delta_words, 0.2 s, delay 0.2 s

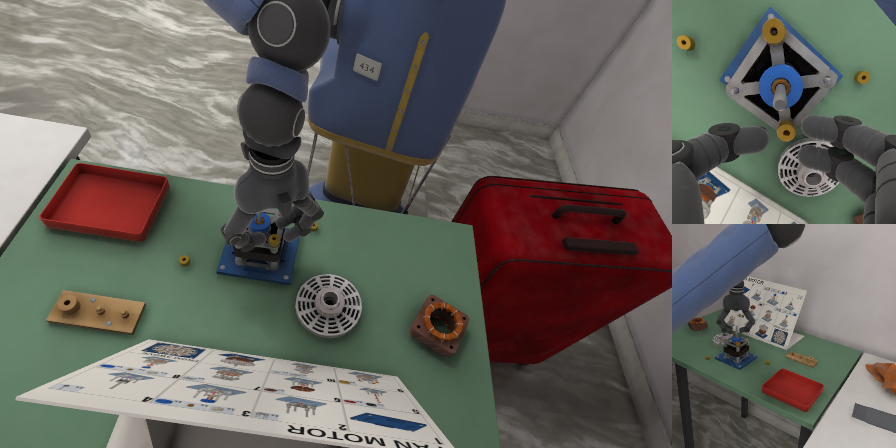R -33 577 389, 1 100 1, 86 -1 50, 27, tips 0 -25 159, 15 24 160, -15 24 160. Base. Camera 688, 11 80 59, 99 -13 0

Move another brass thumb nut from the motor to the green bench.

R down 16 tipaway 0t500500500i500501500m500500500 B500500500
